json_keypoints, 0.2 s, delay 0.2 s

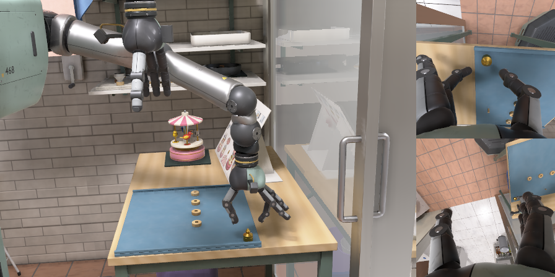R 475 -154 443, 0 0 -100, 0 100 0, 126, tips 0 -75 145, 23 74 147, 0 74 147, -23 74 147. L 654 80 73, 1 0 -100, -99 -15 -1, 51, tips 0 35 145, 23 -97 134, 0 -33 146, -23 -102 129. Base. Camera 703 -994 591, -13 95 -27, 99 12 -4
{"right": {"points": [474.8, -153.9, 563.0, 474.6, -227.0, 443.0, 474.6, -80.9, 443.0], "thumb": [0.0, -75.3, 145.1], "index": [23.0, 73.7, 146.7], "middle": [0.0, 73.7, 146.7], "ring": [-23.0, 73.7, 146.7]}, "left": {"points": [653.7, 79.4, 193.1, 619.5, 74.2, 72.9, 689.3, 84.9, 73.3], "thumb": [0.0, 34.9, 144.7], "index": [23.0, -97.4, 133.6], "middle": [0.0, -33.4, 146.3], "ring": [-23.0, -102.1, 129.2]}, "base": [0.0, 0.0, 0.000]}

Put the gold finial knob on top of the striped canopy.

{"right": {"points": [474.5, -153.6, 563.1, 474.4, -226.8, 443.2, 474.3, -80.7, 443.0], "index": [23.0, 73.6, 146.8], "middle": [0.0, 73.6, 146.8], "ring": [-23.0, 73.6, 146.8]}, "left": {"points": [651.6, 78.2, 192.1, 617.4, 73.0, 71.8, 687.7, 83.8, 72.3], "thumb": [0.0, 34.8, 144.7], "index": [23.0, -102.0, 129.2], "middle": [0.0, -33.3, 146.3], "ring": [-23.0, -102.2, 129.1]}, "base": [-0.1, 0.1, 0.000]}
